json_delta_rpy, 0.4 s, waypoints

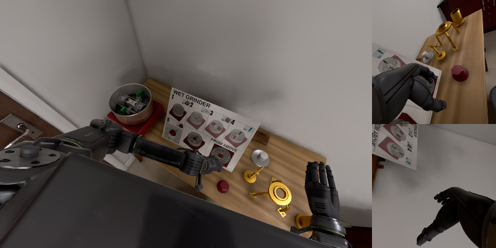R 328 -329 304, 79 -46 -40, 61 60 51, 81, tips 13 -10 103, 18 89 104, 3 90 105, -11 90 102, -24 88 86. L 305 -33 105, 0 1 -100, -56 83 1, 52, tips 13 -7 105, 20 -71 105, 5 -71 105, -8 -34 55, -18 -32 50. Base. Head 19 59. Camera 116 21 781, 49 16 -86, 32 -95 0

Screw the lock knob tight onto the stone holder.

{"right": {"position": {"x": -0.2, "y": -0.9, "z": -0.2}, "rotation": {"roll": -0.1, "pitch": -0.1, "yaw": 0.0}, "thumb": {"thumb_x": 0.0, "thumb_y": 0.1, "thumb_z": 0.0}, "index": {"index_x": 0.0, "index_y": -0.1, "index_z": 0.0}, "ring": {"ring_x": 0.0, "ring_y": -0.1, "ring_z": 0.0}}, "left": {"position": {"x": -26.6, "y": -84.7, "z": -40.6}, "rotation": {"roll": -0.6, "pitch": 0.1, "yaw": 7.3}, "thumb": {"thumb_x": 0.2, "thumb_y": 0.5, "thumb_z": -0.1}, "index": {"index_x": 0.1, "index_y": 0.8, "index_z": 0.1}, "middle": {"middle_x": 0.0, "middle_y": 0.5, "middle_z": -0.1}, "ring": {"ring_x": 0.0, "ring_y": -0.3, "ring_z": -0.5}, "little": {"little_x": 0.5, "little_y": 0.1, "little_z": -0.2}}, "base": {"forward": 0.0, "left": -0.1, "turn_left": 0.0}, "head": {"pan": 0.1, "tilt": -0.1}}
